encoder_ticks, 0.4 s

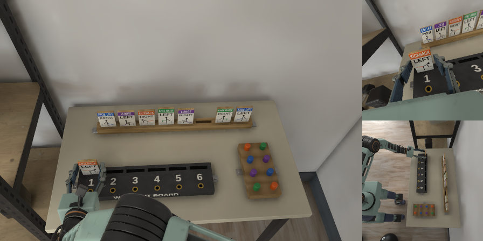R joints -69 66 2 86 -99 64 -29, 476 503 894, 94 0 -34, 0 -100 0, 70. Torso joints 397. Base. Camera 8 281 1757, 60 -8 -80, -8 -100 3
1267,2803,2069,3027,919,2780,1713,70,397,0,0,2048

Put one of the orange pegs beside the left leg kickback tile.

1268,2729,2090,3114,921,2750,1713,70,397,0,0,2048
